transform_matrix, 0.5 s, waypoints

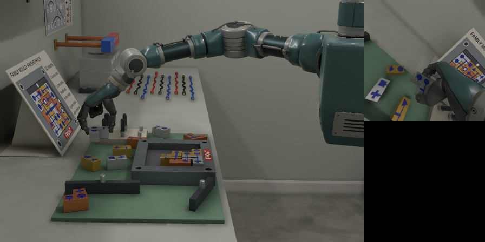R 722 -149 951, 0 0 -100, 92 39 0, 50, tips 15 13 124, 24 78 125, 6 78 125, -10 42 56, -22 41 51. Base. Camera 162 1100 1382, 23 -93 -29, -97 -25 2
matrix: -0.391 0.920 -0.002 0.722 0.920 0.391 0.004 -0.149 0.004 0.000 -1.000 0.951; gripper: 0.050; thumb: 0.015 0.013 0.124; index: 0.024 0.078 0.125; middle: 0.006 0.078 0.125; ring: -0.010 0.042 0.056; little: -0.022 0.041 0.051
base: 0.000 0.000 0.000

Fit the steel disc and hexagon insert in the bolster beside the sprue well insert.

matrix: -0.856 0.517 -0.002 0.634 0.517 0.856 -0.001 -0.111 0.001 -0.002 -1.000 0.966; gripper: 0.035; thumb: 0.017 0.043 0.117; index: 0.023 0.063 0.122; middle: 0.006 0.063 0.121; little: -0.021 0.041 0.051
